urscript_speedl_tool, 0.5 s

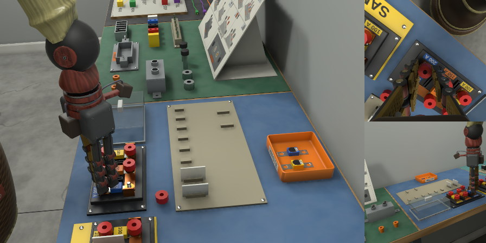R -182 528 572, 0 100 0, -70 0 71, 23. Camera 583, -2 57 82, 100 4 0

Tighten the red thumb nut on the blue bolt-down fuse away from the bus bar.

speedl(in_tool([0.000, 0.000, 0.000, 0.00, 0.00, 0.70]), a=5)
rq_move(181)
